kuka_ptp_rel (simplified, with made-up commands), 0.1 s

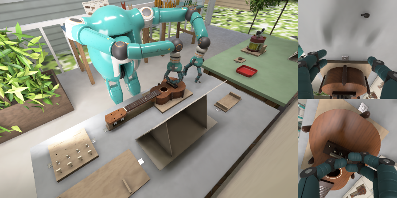R joints 93 -4 -67 54 69 -92 37, 448 171 86, 9 -6 -99, 80 60 4, 0, tips 0 -10 129, 12 9 131, -12 3 128. L joints 63 84 -69 100 -75 62 27, 433 342 58, 2 -30 -95, 100 5 0, 89, tips 0 54 145, 12 -53 147, -12 -53 147. Torso joints 478. Base. Camera 1004 -347 646, -63 37 -68, 54 84 -3

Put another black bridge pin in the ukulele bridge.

R: PTP_REL {A1 0.22, A2 -0.08, A3 0.13, A4 -0.44, A5 0.08, A6 -0.03, A7 -0.31}
R: GRIP(0.1)
L: GRIP(89.3)
